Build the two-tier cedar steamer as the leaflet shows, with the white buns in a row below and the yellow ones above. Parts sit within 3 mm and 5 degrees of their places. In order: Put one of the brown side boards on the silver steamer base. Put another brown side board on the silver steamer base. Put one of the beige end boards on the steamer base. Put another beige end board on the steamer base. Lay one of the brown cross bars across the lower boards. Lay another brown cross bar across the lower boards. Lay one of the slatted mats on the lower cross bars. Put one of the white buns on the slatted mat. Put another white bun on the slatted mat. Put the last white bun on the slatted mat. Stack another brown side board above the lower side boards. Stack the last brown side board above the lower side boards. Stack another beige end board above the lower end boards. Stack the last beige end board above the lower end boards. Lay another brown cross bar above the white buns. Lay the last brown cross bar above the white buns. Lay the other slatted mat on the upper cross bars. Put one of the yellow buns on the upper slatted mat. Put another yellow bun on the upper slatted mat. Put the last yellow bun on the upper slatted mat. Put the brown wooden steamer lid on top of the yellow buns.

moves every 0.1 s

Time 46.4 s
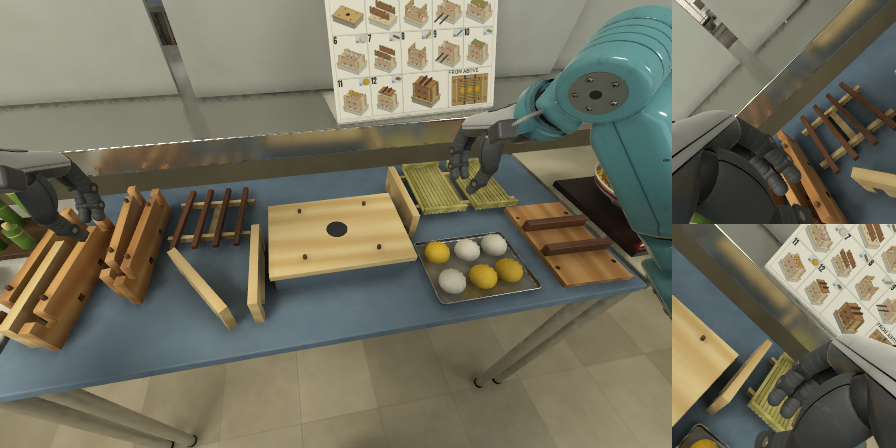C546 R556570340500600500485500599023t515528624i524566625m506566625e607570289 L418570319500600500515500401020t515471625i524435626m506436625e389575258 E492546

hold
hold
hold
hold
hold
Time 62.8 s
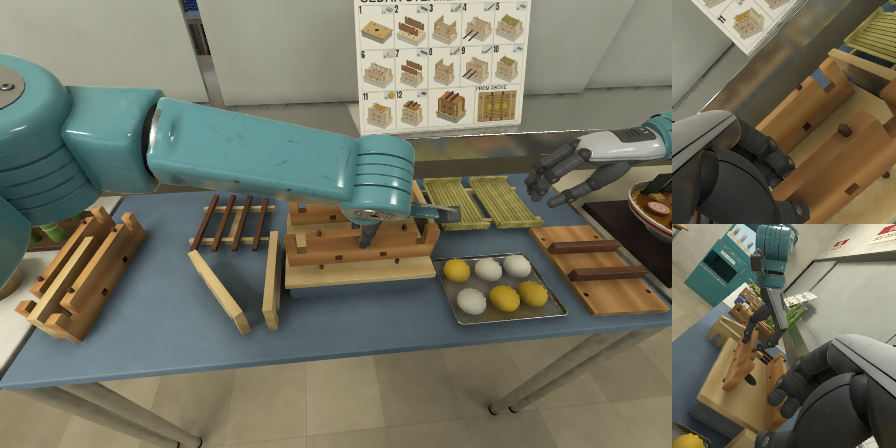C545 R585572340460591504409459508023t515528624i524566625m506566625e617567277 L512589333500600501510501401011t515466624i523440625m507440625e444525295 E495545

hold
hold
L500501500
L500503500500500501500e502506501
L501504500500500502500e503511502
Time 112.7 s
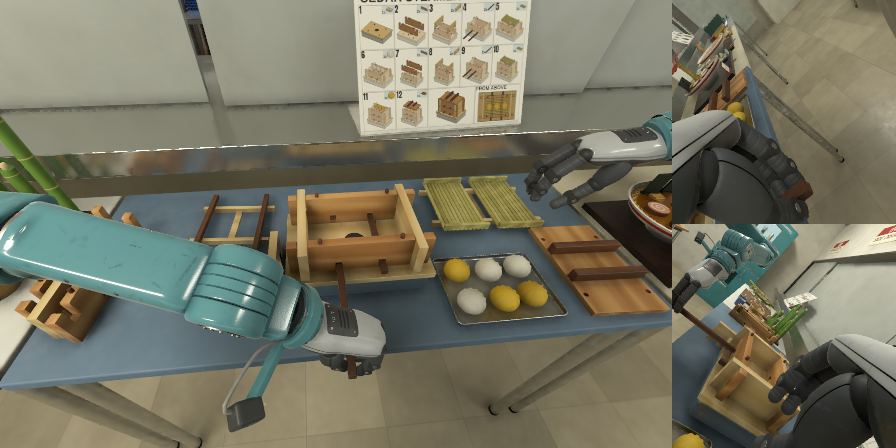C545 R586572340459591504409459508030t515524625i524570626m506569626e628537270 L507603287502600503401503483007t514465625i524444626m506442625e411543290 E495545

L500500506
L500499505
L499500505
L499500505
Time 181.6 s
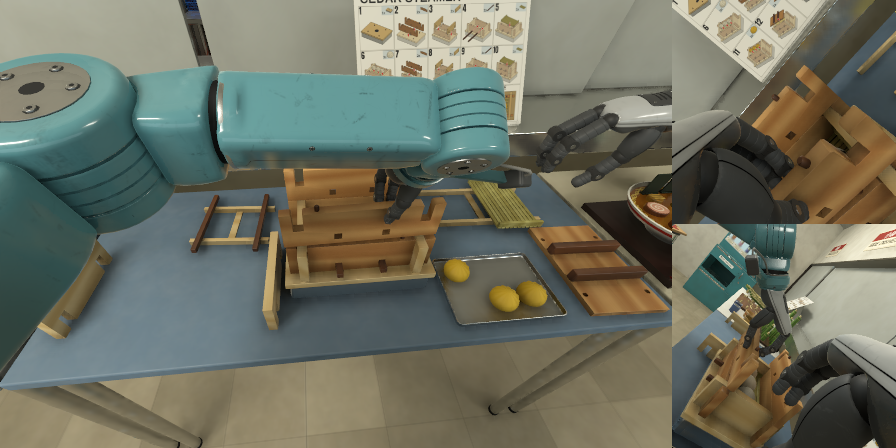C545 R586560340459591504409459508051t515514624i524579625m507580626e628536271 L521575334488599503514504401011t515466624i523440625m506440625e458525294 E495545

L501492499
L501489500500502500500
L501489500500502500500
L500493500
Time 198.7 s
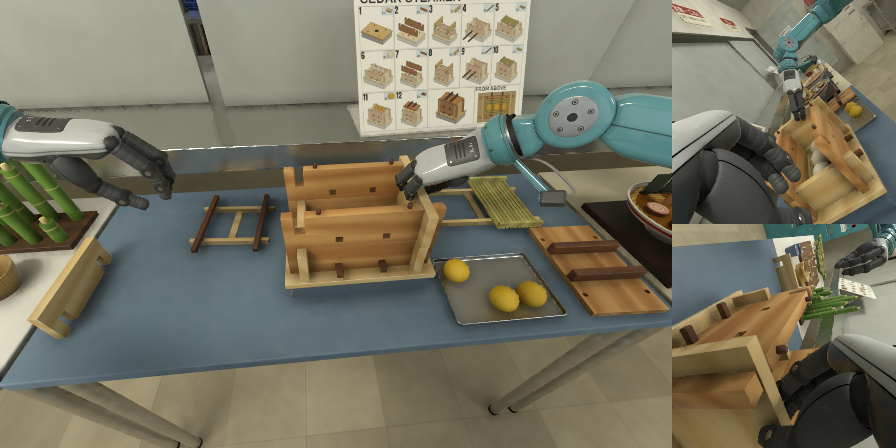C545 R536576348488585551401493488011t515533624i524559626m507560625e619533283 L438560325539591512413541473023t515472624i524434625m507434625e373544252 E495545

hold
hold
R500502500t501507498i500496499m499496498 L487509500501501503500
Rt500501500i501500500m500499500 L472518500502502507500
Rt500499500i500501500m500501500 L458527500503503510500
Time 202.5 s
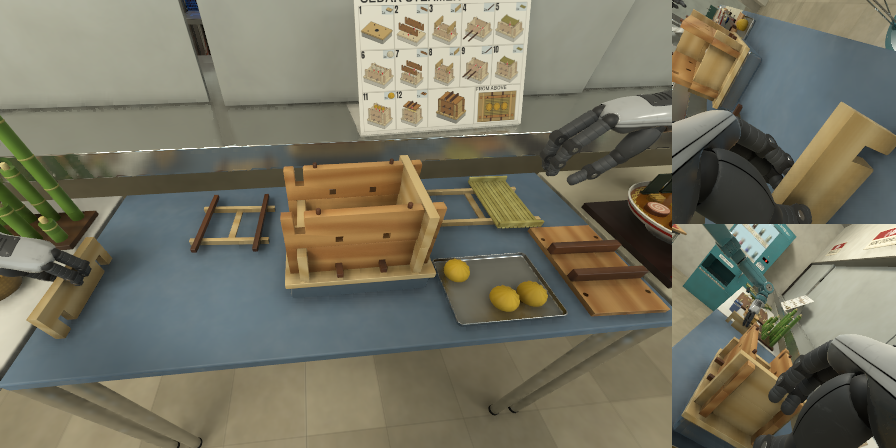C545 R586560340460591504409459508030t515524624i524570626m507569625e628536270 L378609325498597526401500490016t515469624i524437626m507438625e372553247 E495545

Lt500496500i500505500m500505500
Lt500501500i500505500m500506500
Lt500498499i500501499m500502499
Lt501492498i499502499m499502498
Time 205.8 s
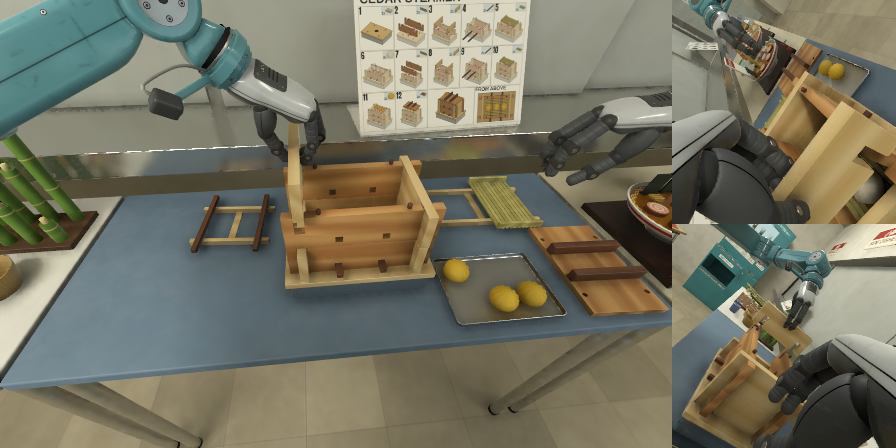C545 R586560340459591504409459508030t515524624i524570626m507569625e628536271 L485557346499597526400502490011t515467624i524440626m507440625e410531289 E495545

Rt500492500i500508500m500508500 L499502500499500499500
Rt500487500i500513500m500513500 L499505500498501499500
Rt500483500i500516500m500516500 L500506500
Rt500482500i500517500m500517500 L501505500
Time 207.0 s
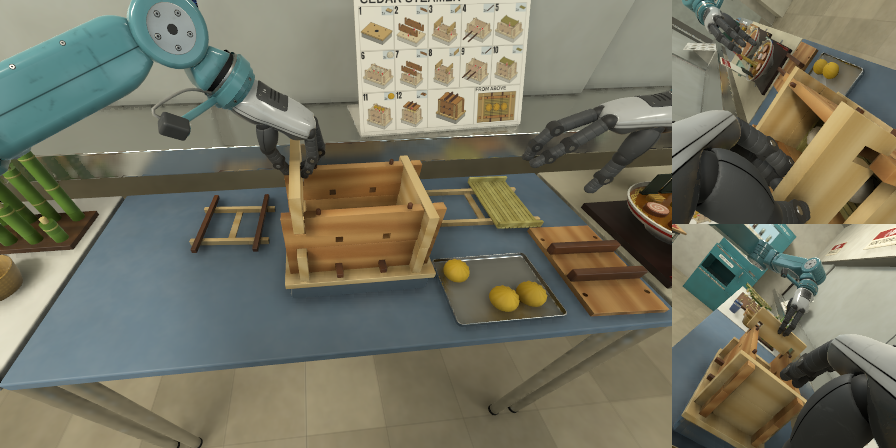C545 R586560340460591504409459508096t515488623i524601626m507606626e628536271 L485563346501597524400503491011t515467624i524440626m507440625e409535289 E495545

L500506500
L500506499t500488497m499506498
L500505499
L500505500
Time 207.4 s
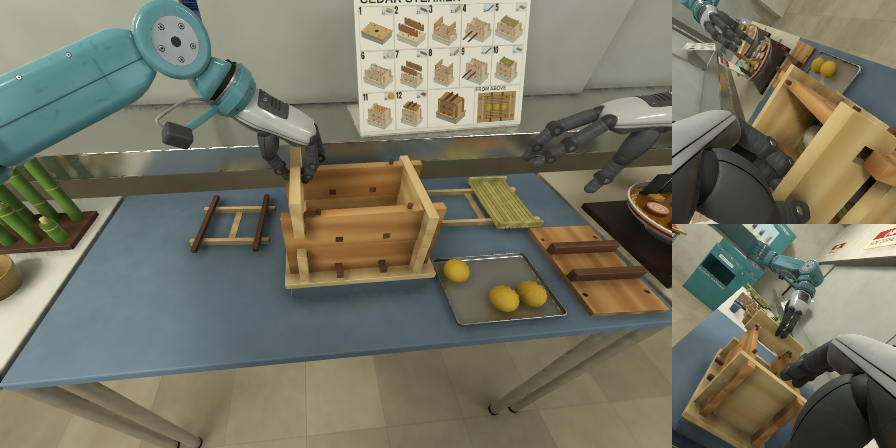C545 R586560340460591504409459508096t515488623i524601626m507606626e628536271 L485566346501597524400503491011t515467624i524440626m506440626e409536289 E495545

L500505500
L500506500
L500506500
L500505500
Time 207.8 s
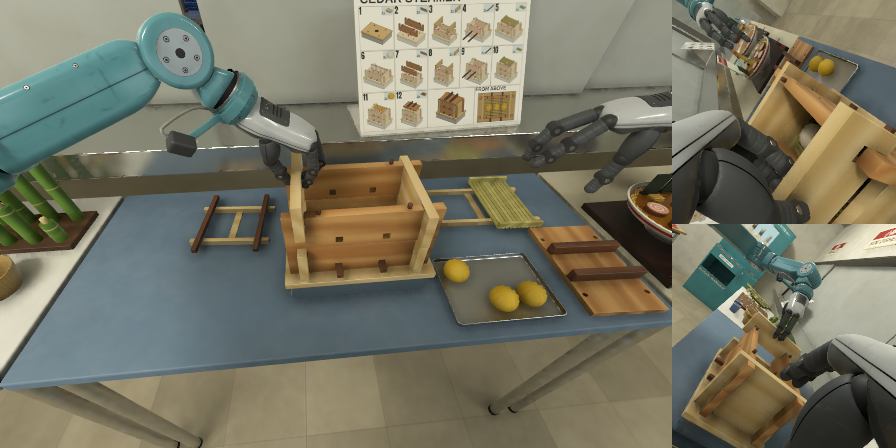C545 R586560340460591504409459508096t515488623i524601626m507606626e628536271 L485568346501597524400503491011t515467624i524440626m506440626e409538289 E495545

L500505500
L500505500
L500505500
L500505500
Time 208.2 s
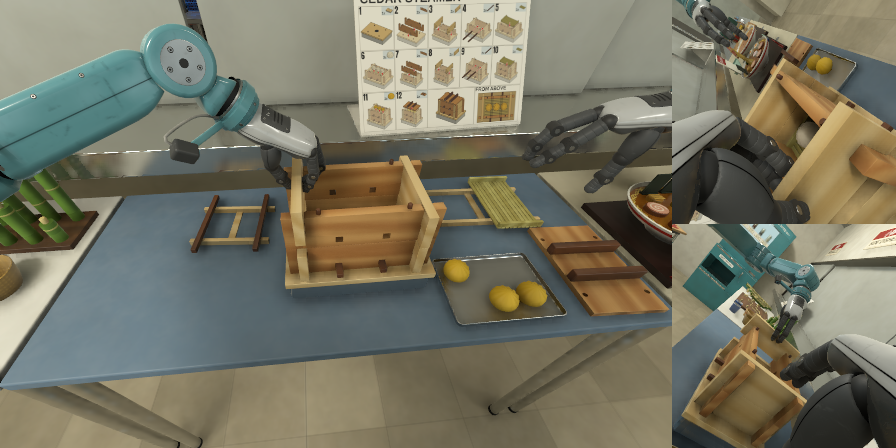C545 R586560340460591504409459508096t515488623i524601626m507606626e628536271 L485570346501597524400503491011t515467624i524440626m506440626e408539289 E495545

L500506500e499500500
L500506500e499500500
L500505500e500501500
L500505500
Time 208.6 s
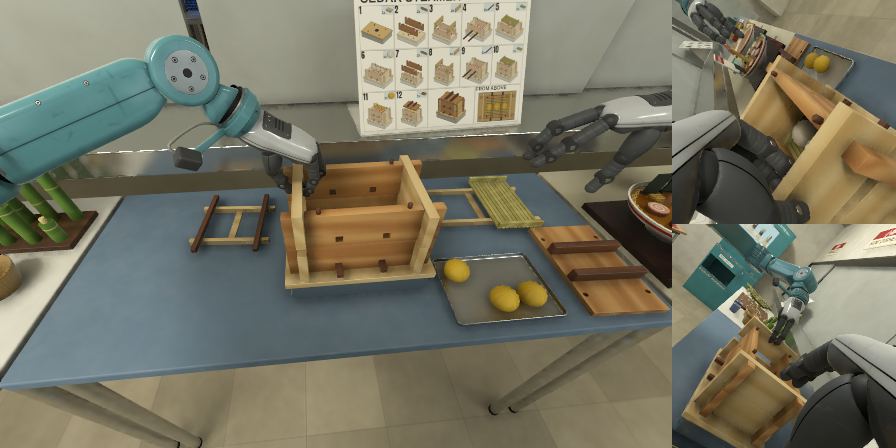C545 R586560340460591504409459508096t515488623i524601626m507606626e628536270 L485573346501597524400503491011t515467624i524440626m506440626e408539288 E495545

L500505500
L500506500
L500506500
L500505500
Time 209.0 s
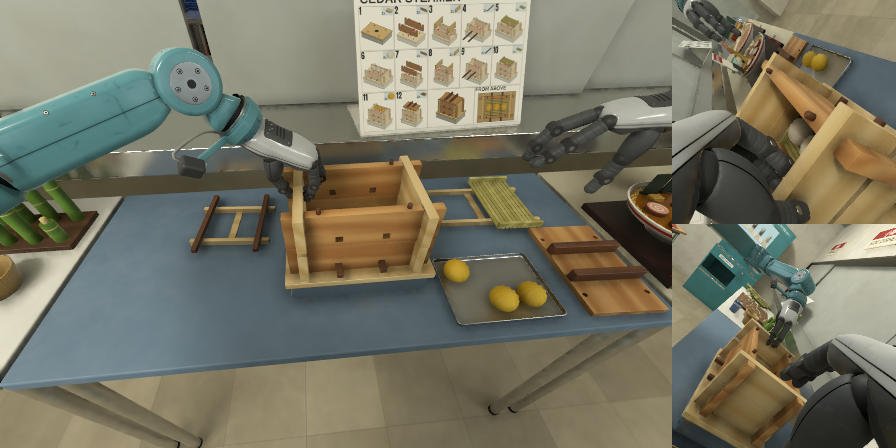C545 R586560340460591504409459508096t515488623i524601626m507606626e628536271 L485576346501597524400503491011t515467624i524440626m506440626e408541288 E495545

L500505500
L500505500
hold
hold
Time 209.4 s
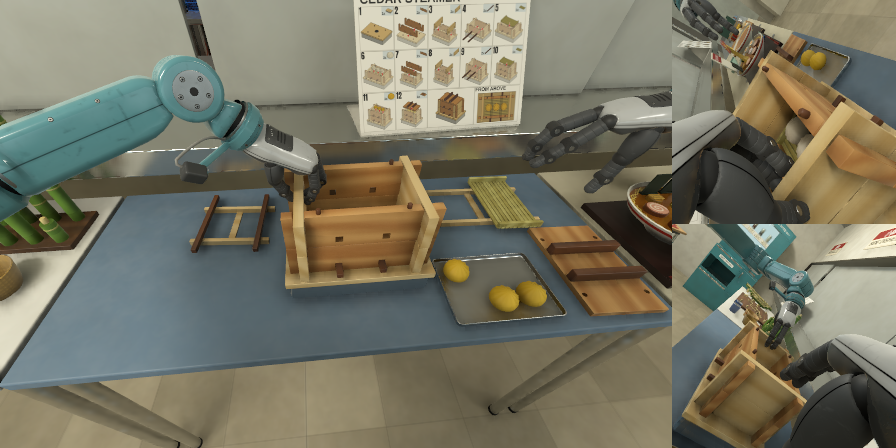C545 R586560340460591504409459508096t515488623i524601626m507606626e628536271 L485577346501597525400503491011t515467624i524441625m506440626e408542288 E495545

hold
hold
hold
Lt500488496i499508497
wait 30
Lt501488496
hold
L499502500t501490497i498506498m500505498
Lt500496499i499502499m500502499
L499503500t500501500i500499500m500499500
Lt500501500i501499500m500499500
Lt500502500i501498500m500498500
Lt500502500i500498500m500498500
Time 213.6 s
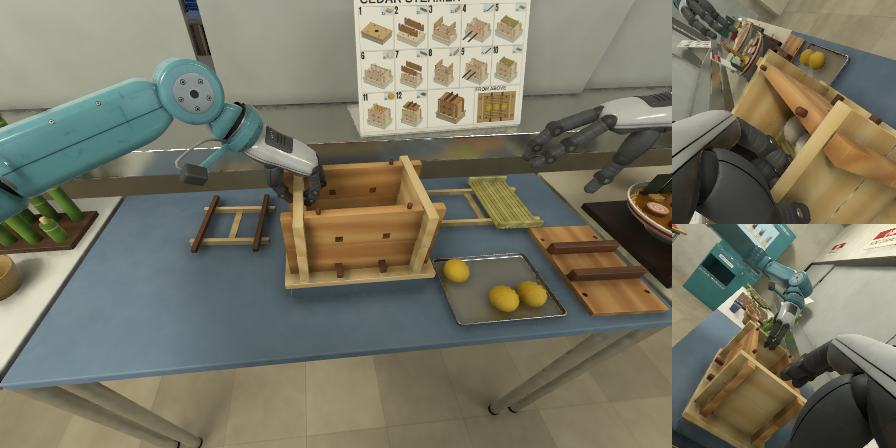C545 R586560340460591504409459508096t515488623i524601626m507606626e628536271 L485578346501597524400503491015t515468624i524438625m506438626e408542288 E495545

L500498500t500503500i500498500m500497500
L500487500t500502500m500498500
L500473500
L499458501499501500500i500499500
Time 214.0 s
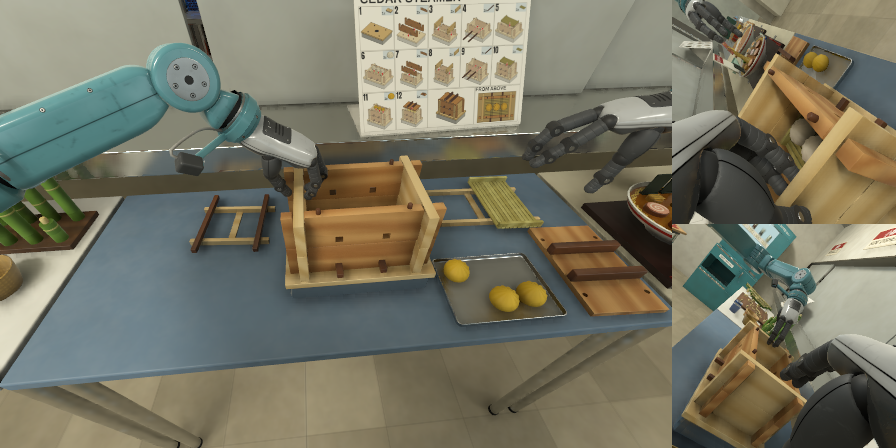C545 R586560340460591504409459508096t515488623i524601626m507606626e628536271 L484572346501597524400503491020t514471624i524437625m506436626e408540288 E495545

L495451502498501500500e507473502
L480472507495501500500t501500500
L464503512491501501500
L455529516489502501500
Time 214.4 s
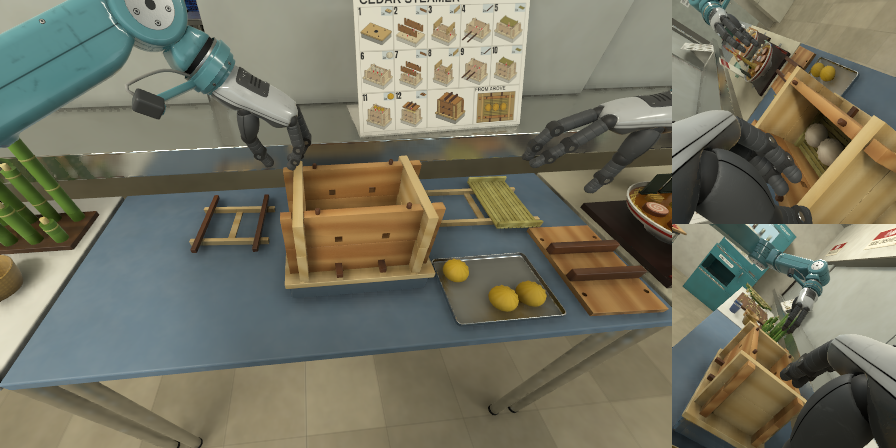C545 R586560340459591504409459508096t515488623i524601626m507606626e628536271 L476562348501599517400502493020t515471624i524436625m506436626e409534289 E495545

L455542517489502501500
L461549514490502501500
L468551511492501501500
L478552507495501501500e505520501
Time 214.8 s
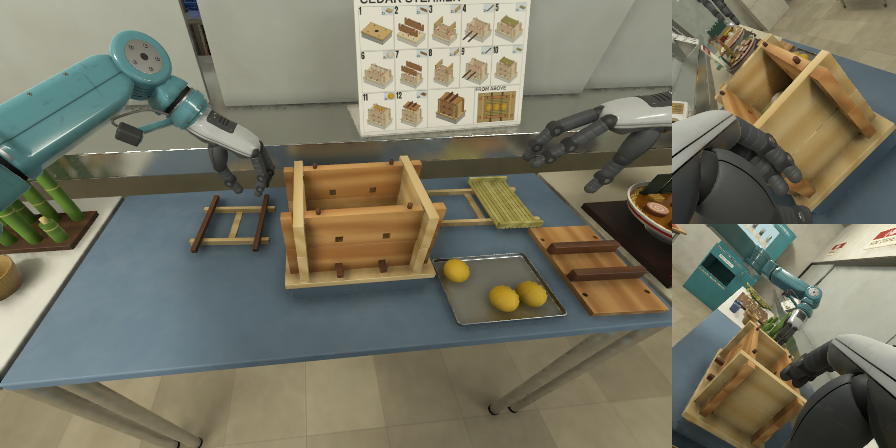C545 R586560340460591504409459508096t515488623i524601626m507606626e628536271 L459581354501600502400501495020t515471624i524436625m506436626e410543290 E495545

L487552504e503521500
L495551502499500501500e504522499
L499550501e506522499
L500541500
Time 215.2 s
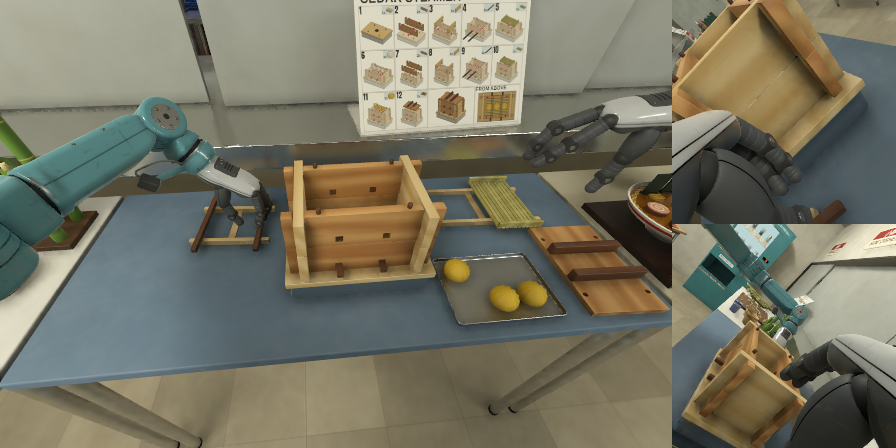C545 R586560340460591504409459508096t515488623i524601626m507606626e628536271 L456600354500600500400500496020t515471624i524436625m506436626e413552290 E495545

L500529500
L500516500
hold
hold
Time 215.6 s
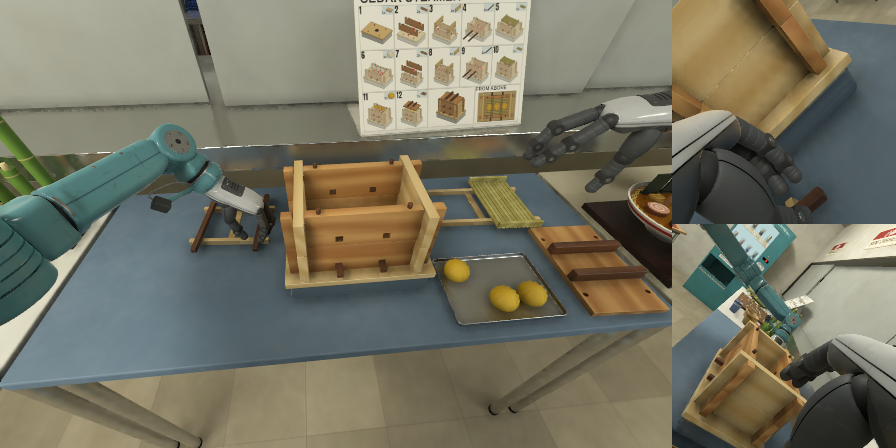C545 R586560340460591504409459508096t515488623i524601626m507606626e628536270 L456611354500600500400500496020t515471624i524436625m506436626e414556289 E495545

hold
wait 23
L500501500
L501506500
L501512500
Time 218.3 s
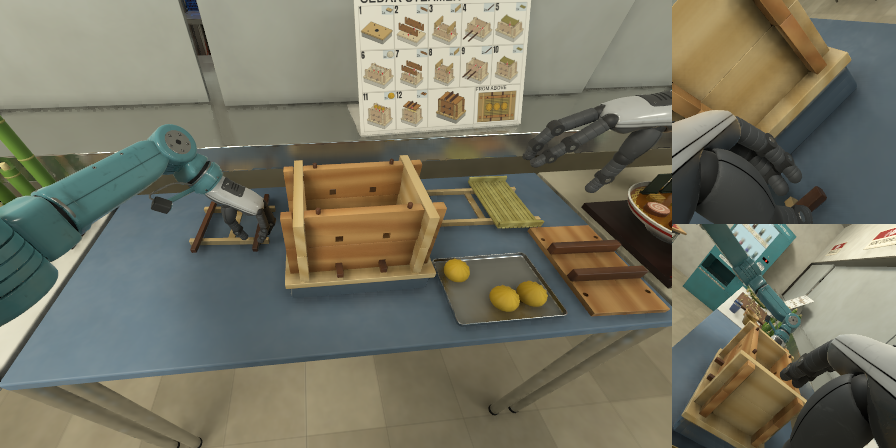C545 R586560340460591504409459508096t515488623i524601626m507606626e628536271 L456612354500600500400500496020t515471624i524436625m506436626e414557289 E495545

L501516500
L500516500
L500511500
hold
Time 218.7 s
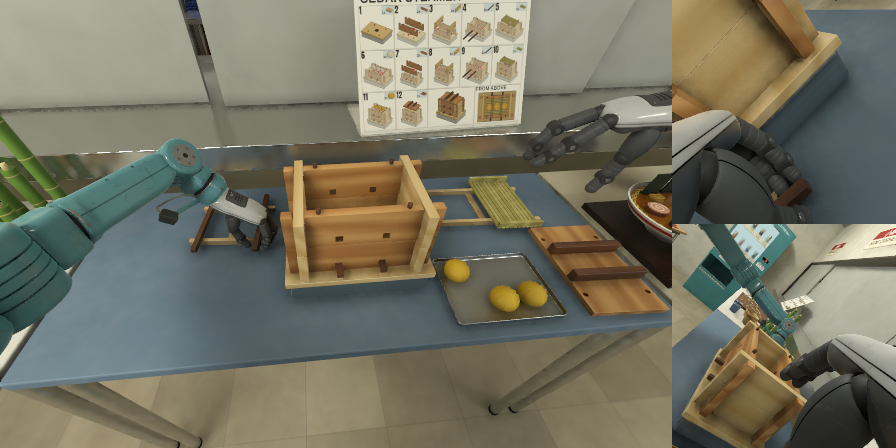C545 R586560340460591504409459508096t515488623i524601626m507606626e628536270 L456618354500600500400500496020t515471624i524436625m506436626e416560289 E495545

hold
hold
L500500500
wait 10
Lt500496500i499504500m500505500
Lt500495500i499505500m500506500
Li500506500m500506500
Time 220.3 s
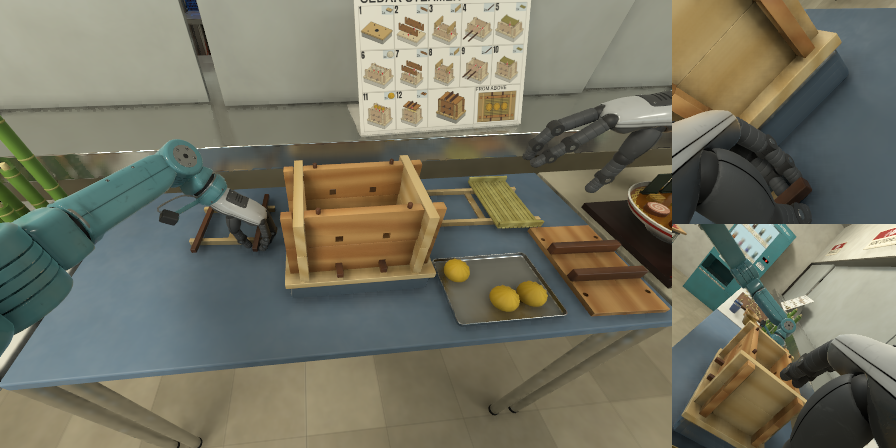C545 R586560340460591504409459508096t515488623i524601626m507606626e628536270 L456618354500600500400500496014t515468624i524439626m506440626e416560289 E495545

Lt500496500i500506500m500506499
Lt500496500i500506500m500501499
Lt500501500
Lt500495499i499502499m500503499
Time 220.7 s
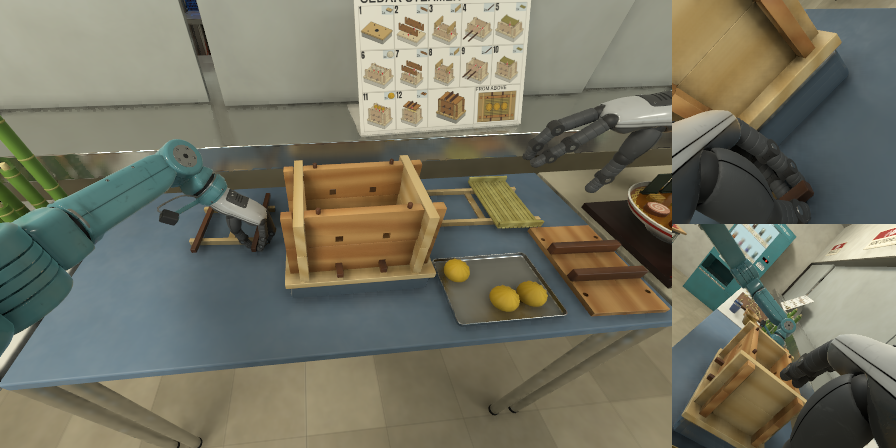C545 R586560340460591504409459508096t515488623i524601626m507606626e628536271 L456618354500600500400500496010t515467625i524444626m506442625e416560289 E495545

Lt501490497i499503498m500506498
Lt502485495i499505497m500507497
hold
L500498499t501486496i499507498m499507498
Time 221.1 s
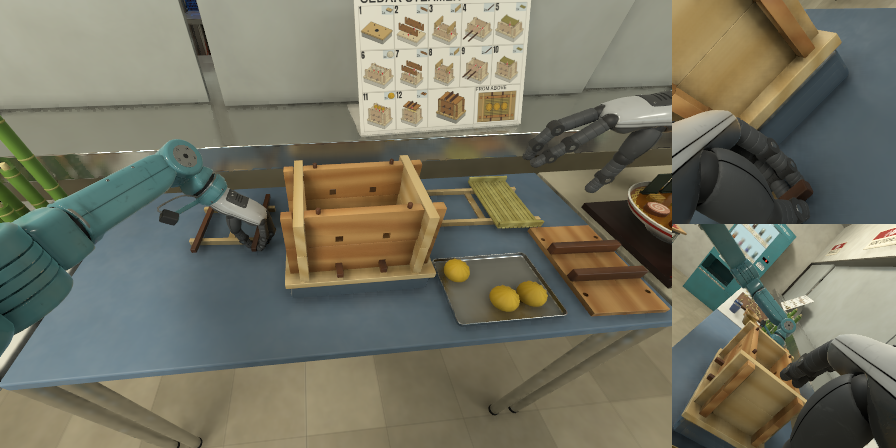C545 R586560340460591504409459508096t515488623i524601626m507606626e628536270 L456618354500600500400500496007t515465624i524443625m507443625e416560289 E495545

L500490498t501487496m499507497
L500479497
L501469495
L500461495e485481497
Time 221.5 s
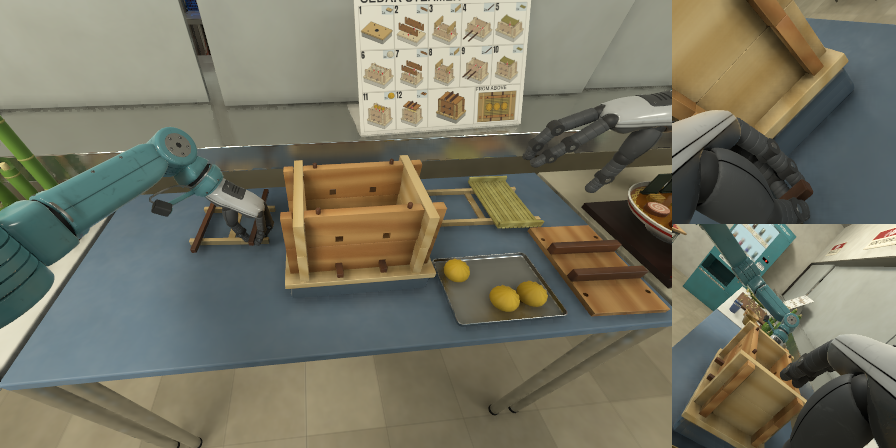C545 R586560340459591504409459508096t515488623i524601626m507606626e628536270 L456610353500600500400500496007t515466624i524444626m506443625e412557288 E495545

L500452497e489476498
L500446498e494474501
L501444499e498473502
L503445498e500473502
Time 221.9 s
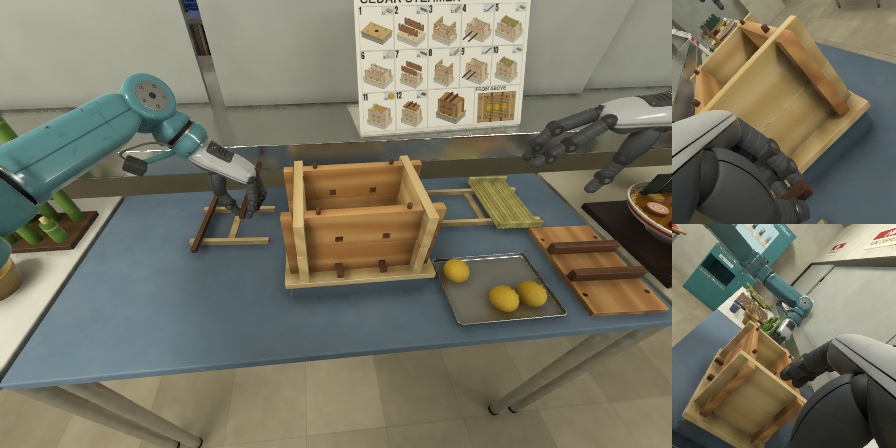C545 R586560340459591504409459508096t515488623i524601626m507606626e628536271 L456588352500600500400500496007t515466624i524444626m506443625e409546289 E495545

L510446491500500499500e497475500
L520451481500499499500e493479497
L532463470e490485494
L540475461
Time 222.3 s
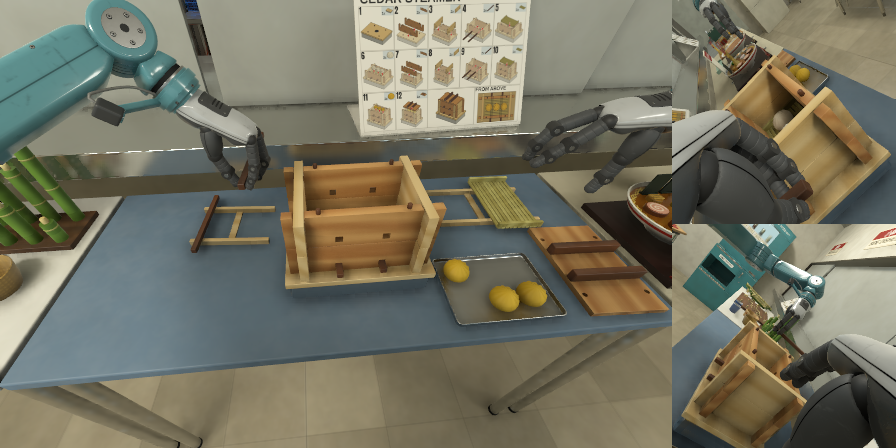C545 R586560340459591504409459508096t515488623i524601626m507606626e628536271 L465568345500600501400500495007t515466624i524444626m506443625e406537287 E495545

L545483457499499499500
L546486456
L547487455500499499500e503490501
L547487455500499499500e506487502
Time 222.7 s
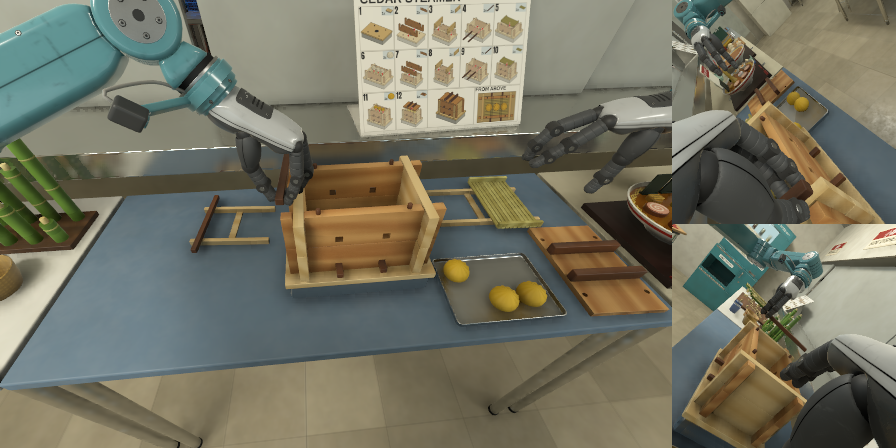C545 R586560340459591504409459508096t515488623i524601626m507606626e628536271 L484561326501600501400501493007t515466624i524444626m506443625e405534287 E495545

L547487455500499498500e513486505
L547486455499499498500e519485507
L546487455499499499500e522482507
L546487456500499499500
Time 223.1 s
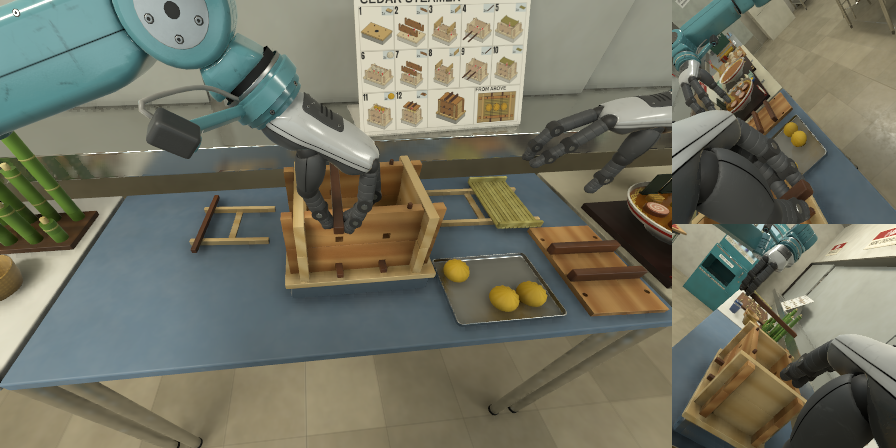C545 R586560340460591504409459508096t515488623i524601626m507606626e628536271 L504555307502600500400502492007t515466624i524444626m506443625e413526289 E495545

L546489456500499499500
L544496458500499499500
L537514465500499499500
L526531475e520502505
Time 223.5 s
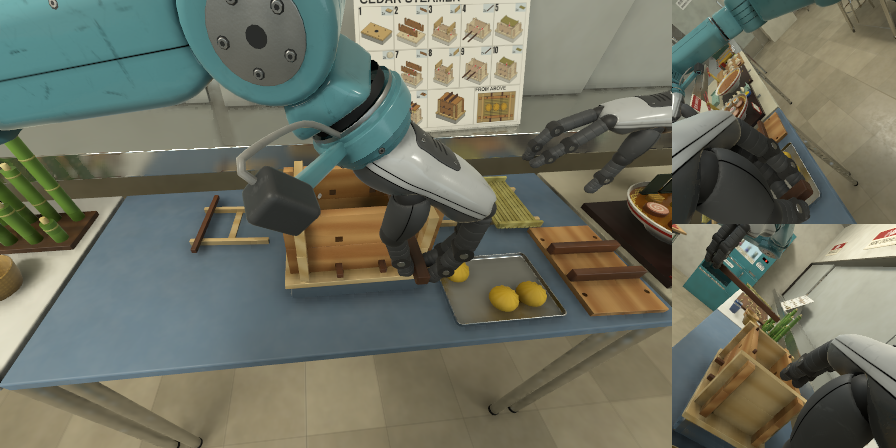C545 R586560340460591504409459508096t515488623i524601626m507606626e628536271 L523555290502600501401502490007t515466624i524444626m506443625e426520292 E495545

L513542487
L505547495
L501549499499500499500
L500546500
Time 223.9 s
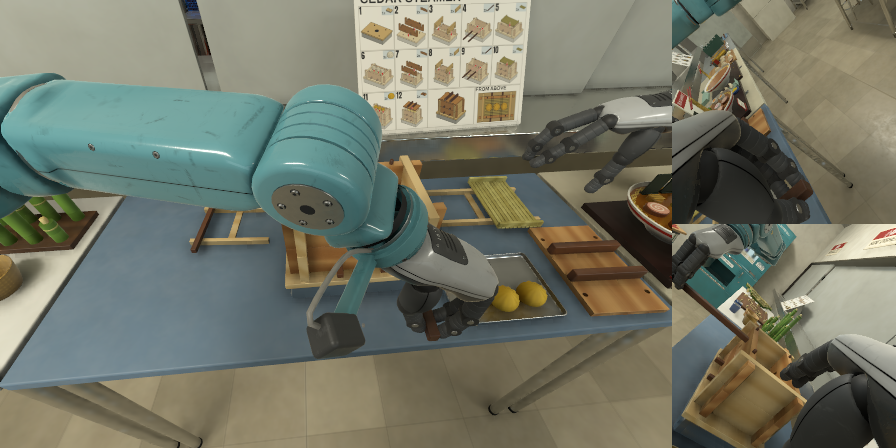C545 R586560340460591504409459508096t515488623i524601626m507606626e628536271 L527574286503600500401503490007t515466624i524444626m506443625e429528295 E495545

L499537500
L499525499e500511501
L500512500
L500503500
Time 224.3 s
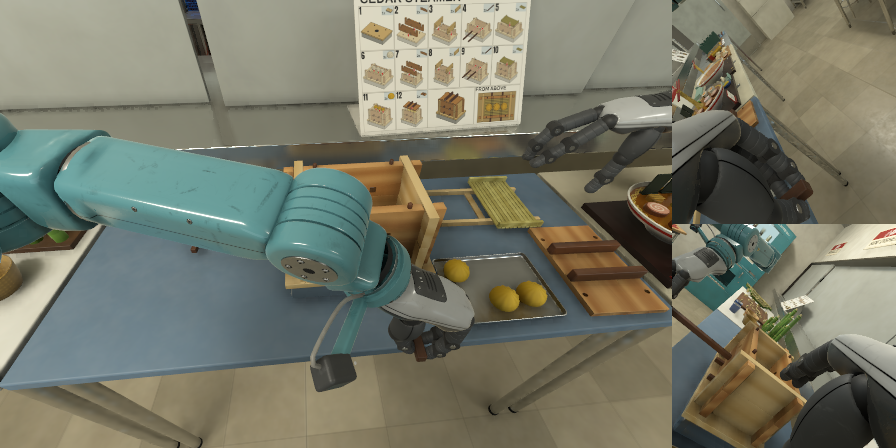C545 R586560340460591504409459508096t515488623i524601626m507606626e628536271 L527586286503600500401503490007t515466624i524444626m506443625e429534295 E495545

hold
hold
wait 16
Lt502487496m499508497
hold
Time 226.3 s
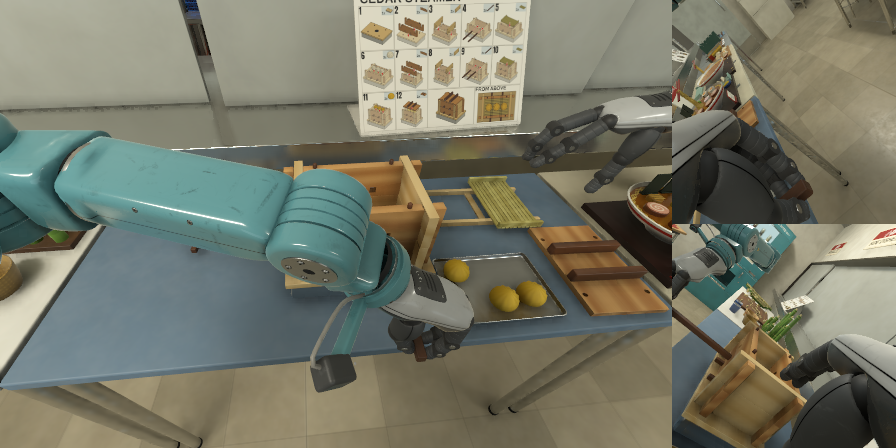C545 R586560340460591504409459508096t515488623i524601626m507606626e628536271 L526586286503600500401503490007t516466624i524444626m506444626e429534295 E495545

hold
hold
L500501501501499500500
L501502502502499500500
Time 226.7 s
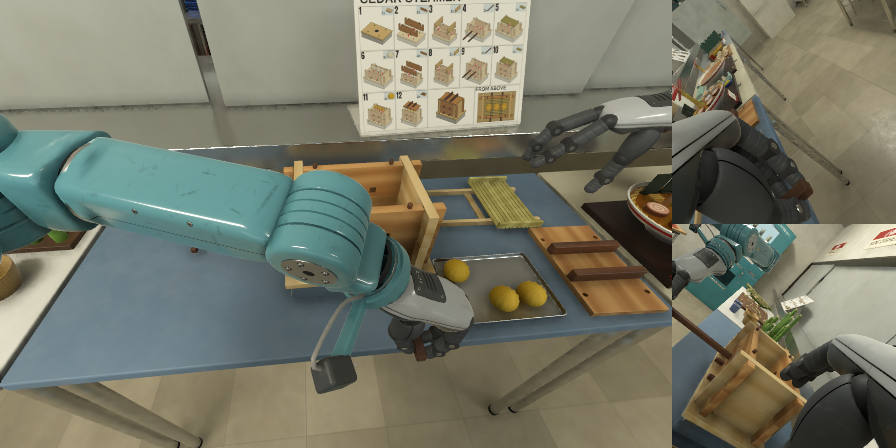C545 R586560340460591504409459508096t515488623i524601626m507606626e628536271 L527586286503600501401503489007t516466624i524444626m506444626e429534295 E495545

L502502503502499500500
L501501505502499500500
L500501505
L499500505
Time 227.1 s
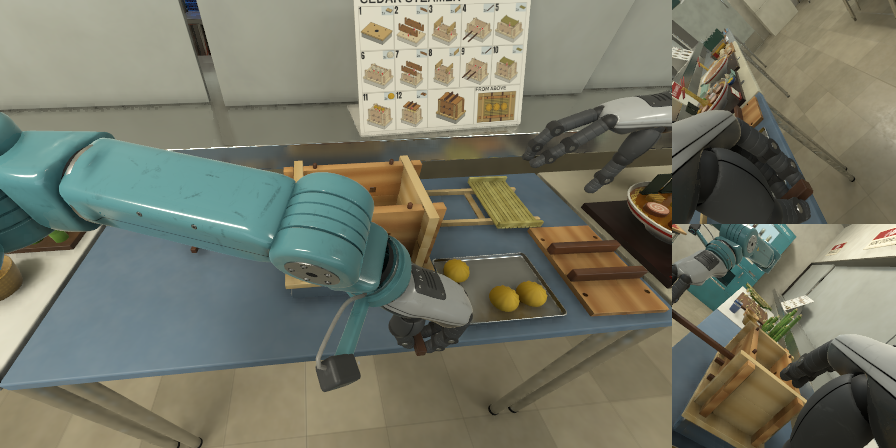C545 R586560340460591504409459508096t515488623i524601626m507606626e628536271 L527587288503600503401504488007t516466624i524444626m506444626e430534295 E495545

L499500505
L500500506
L500500506
L500500506
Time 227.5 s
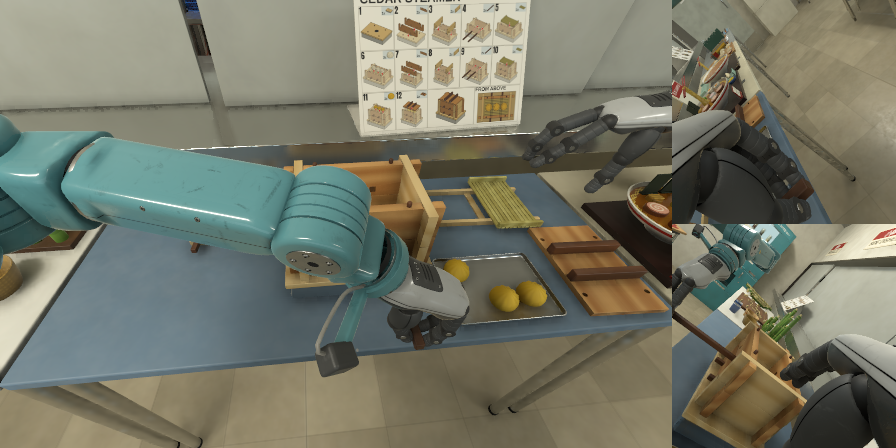C545 R586560340460591504409459508096t515488623i524601626m507606626e628536271 L527587290503600503401504488007t517466624i524444626m506444626e429534295 E495545

L500500500
Lt499486495m500507496
hold
Lt498487496
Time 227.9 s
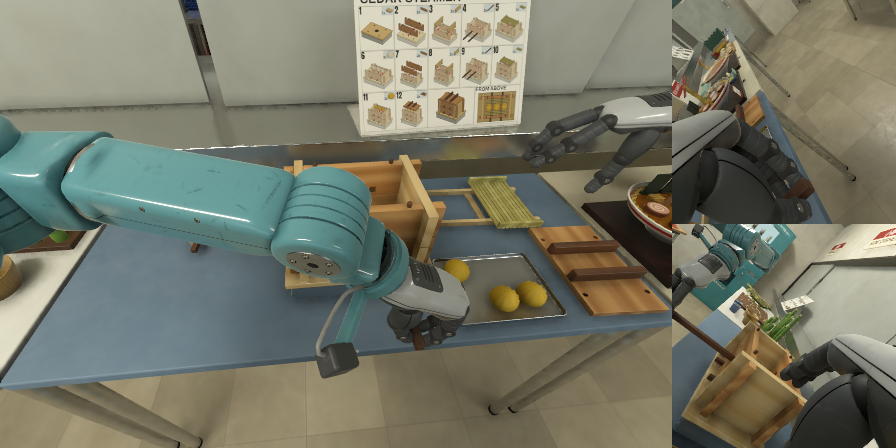C545 R586560340460591504409459508096t515488623i524601626m507606626e628536271 L527587290503600503401504488007t517466624i524444626m506444625e429534295 E495545

hold
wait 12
Lt497486496i498506498
hold
hold
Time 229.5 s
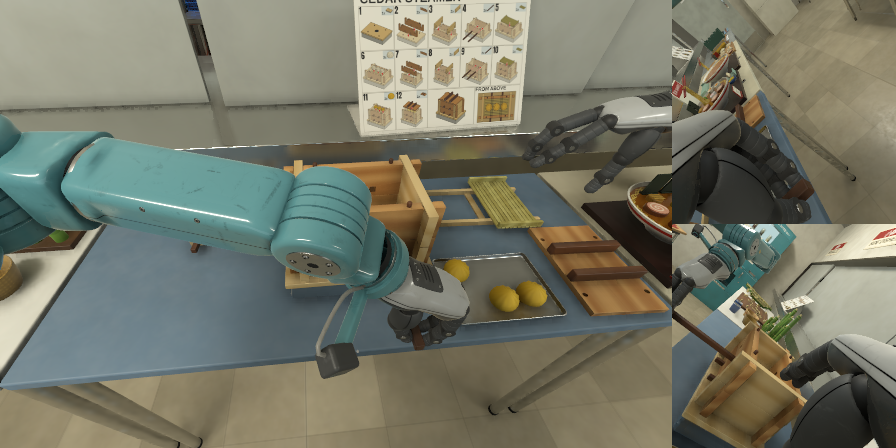C545 R586560340460591504409459508096t515488623i524601626m507606626e628536271 L527587290503600503401504488007t516466625i524444626m506444625e429534295 E495545

hold
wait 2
L500500497
L500500495
L501500493
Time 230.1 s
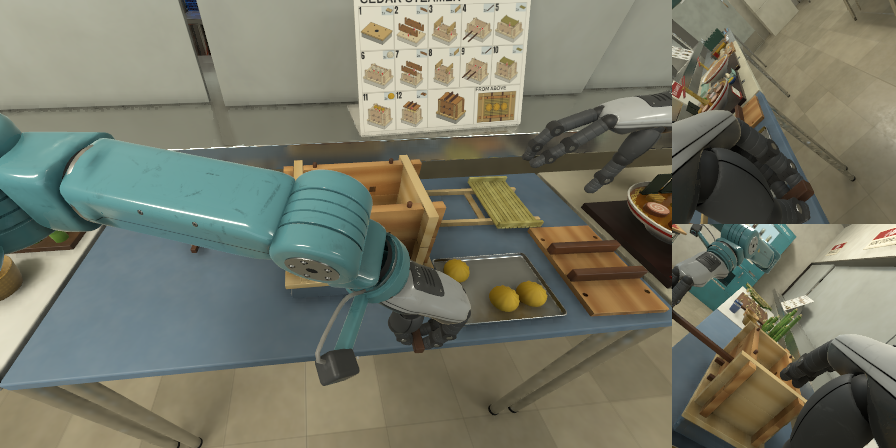C545 R586560340460591504409459508096t515488623i524601626m507606626e628536271 L527587289503600503401504488007t515466625i523444626m506444625e429534295 E495545

L501500493
hold
hold
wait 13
Li499505498
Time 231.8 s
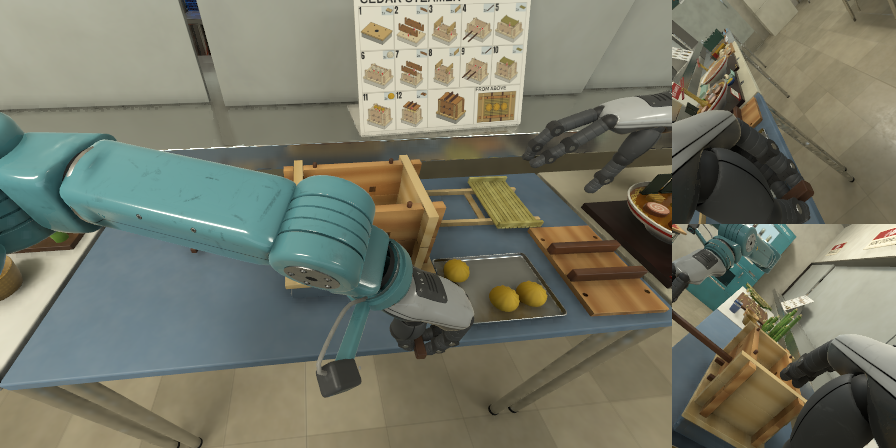C545 R586560340460591504409459508096t515488623i524601626m507606626e628536271 L527587287503600503401504488007t515466625i523444626m506444625e430534295 E495545

hold
hold
hold
hold
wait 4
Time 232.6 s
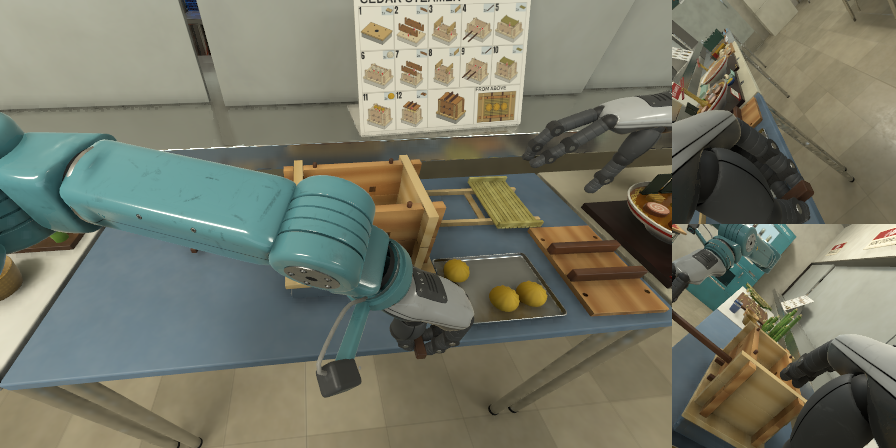C545 R586560340460591504409459508096t515488623i524601626m507606626e628536271 L527587287503600503401504488007t515466625i523444625m506444625e430534295 E495545

L500499500501498500500
L500499502502496500500
L500499504502497500500
L500499505
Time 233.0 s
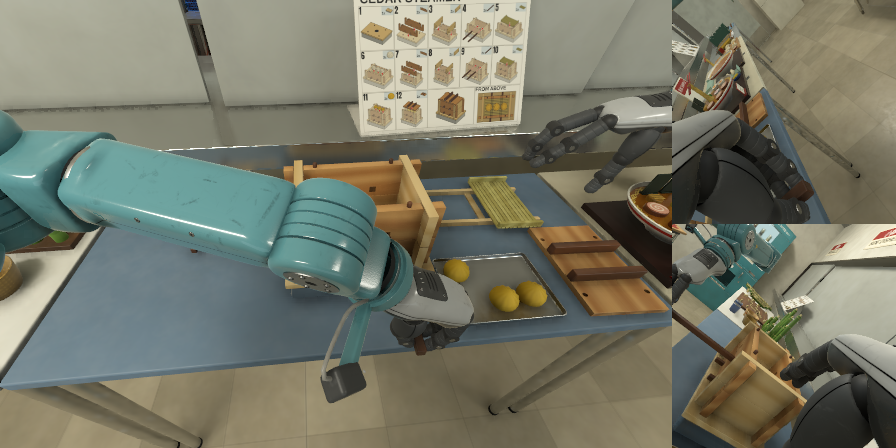C545 R586560340460591504409459508096t515488623i524601626m507606626e628536271 L527586288503600505401504485007t515466625i523444625m506444625e430534295 E495545

L499500505
L499500506
L500500506
L500500505t500486495i500504498m499508496
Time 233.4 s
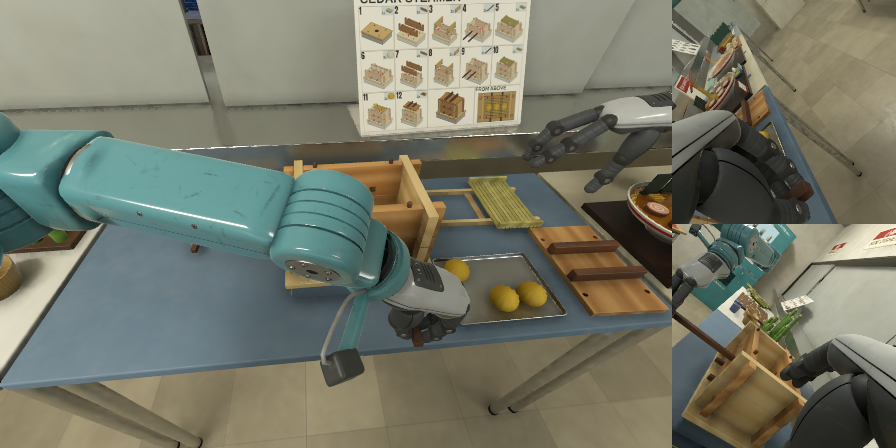C545 R586560340460591504409459508096t515488623i524601626m507606626e628536271 L527586291503600505401504484007t515466625i523444625m506444625e430534295 E495545

L500500505
L499500506
hold
hold
